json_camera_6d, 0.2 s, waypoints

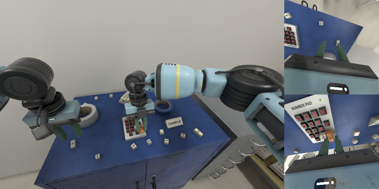R -2 145 454, 8 93 37, 97 -16 20, 20. L -231 131 344, 0 79 62, -97 16 -21, 35. Base. Camera 434, 0 -79 -62
{"right": {"position": [-0.002, 0.145, 0.454], "rotation": [-0.246, -0.341, 0.907, 0.966, -0.165, 0.200], "gripper": 0.020}, "left": {"position": [-0.231, 0.131, 0.344], "rotation": [0.261, 0.595, -0.760, -0.965, 0.161, -0.206], "gripper": 0.035}, "base": [0.000, 0.000, 0.000]}

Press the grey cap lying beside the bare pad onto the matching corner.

{"right": {"position": [-0.002, 0.145, 0.454], "rotation": [-0.241, -0.346, 0.907, 0.968, -0.152, 0.199], "gripper": 0.020}, "left": {"position": [-0.232, 0.131, 0.344], "rotation": [0.262, 0.601, -0.755, -0.965, 0.162, -0.206], "gripper": 0.035}, "base": [0.000, 0.000, 0.000]}
